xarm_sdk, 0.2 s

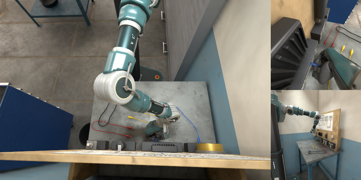R 281 -569 874, 41 -37 -83, -90 -30 -31, 1, tips 16 35 106, 18 57 109, 7 45 62, -10 43 56, -22 42 51. Base. Camera 232 -627 1705, -18 32 -93, 93 36 -5
arm.set_servo_cartesian([280.9, -569.0, 873.9, -159.4, -27.5, -81.2])
arm.set_gripper_position(6)
arm.move_thumb(16.0, 35.3, 106.1)
arm.move_index(18.4, 56.7, 108.7)
arm.move_middle(6.7, 45.3, 62.3)
arm.move_ring(-10.3, 43.2, 56.2)
arm.move_little(-21.9, 41.9, 51.1)
base.move(0.0, 0.0, 0.0)

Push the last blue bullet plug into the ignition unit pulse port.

arm.set_servo_cartesian([283.1, -576.0, 875.1, -159.2, -28.2, -81.4])
arm.set_gripper_position(0)
arm.move_thumb(20.6, 53.8, 94.4)
arm.move_index(22.4, 38.5, 96.5)
arm.move_middle(6.7, 45.3, 62.2)
arm.move_ring(-10.4, 43.3, 56.0)
arm.move_little(-21.9, 41.9, 51.6)
